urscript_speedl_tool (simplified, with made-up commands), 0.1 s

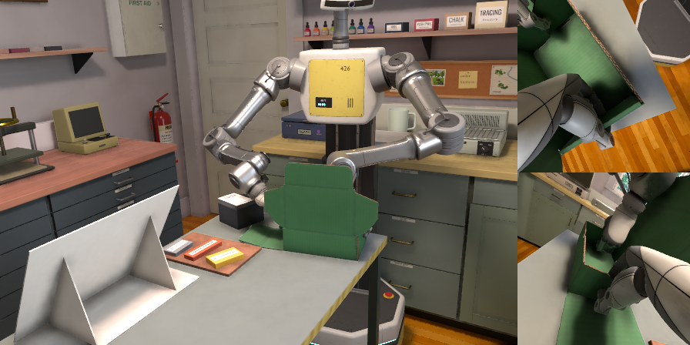R 72 608 1325, 28 96 -8, 72 -27 -64, 0, tips 19 45 122, 19 61 124, 7 49 68, -11 46 59. L 277 603 1225, 63 73 -26, 68 -68 -27, 4, tips 17 -35 122, 19 -63 119, 7 -47 70, -11 -45 62. Base. Camera 637, -1 30 96, 100 5 0

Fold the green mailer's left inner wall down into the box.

right: speedl(in_tool([0.000, 0.000, 0.000, 0.00, 0.00, 0.00]), a=5)
right: rq_move(255)
right: set_thumb([0.000, 0.000, 0.000])
right: set_index([0.000, 0.000, 0.000])
right: set_middle([0.000, 0.000, 0.000])
right: set_ring([0.000, 0.000, 0.000])
left: speedl(in_tool([0.000, 0.004, -0.005, -0.07, 0.01, 0.01]), a=5)
left: rq_move(255)
left: set_thumb([-0.002, 0.018, 0.008])
left: set_index([-0.005, -0.011, 0.011])
left: set_middle([0.000, 0.000, 0.000])
left: set_ring([0.000, -0.005, -0.009])
set_base([0.000, 0.000, 0.00])
